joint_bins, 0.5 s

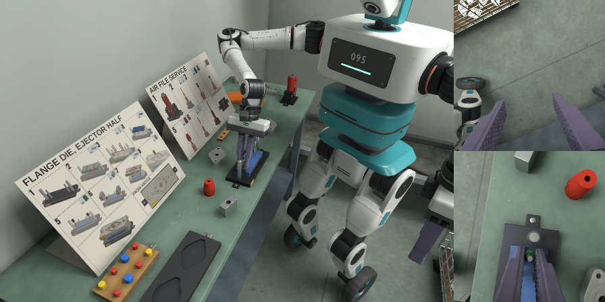R joints 85 46 -99 117 -109 70 45, 444 -143 54, 21 12 -97, 49 -87 0, 14. L joints 76 76 -64 109 91 -103 -45, 400 398 178, 0 0 -100, 98 22 0, 67. Torso joints 360. Base. Camera 950 489 706, -46 -66 -59, -82 58 -1

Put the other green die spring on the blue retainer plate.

127 128 128 128 126 127 128 49 128 128 128 128 128 128 128 133 128 128 128 128
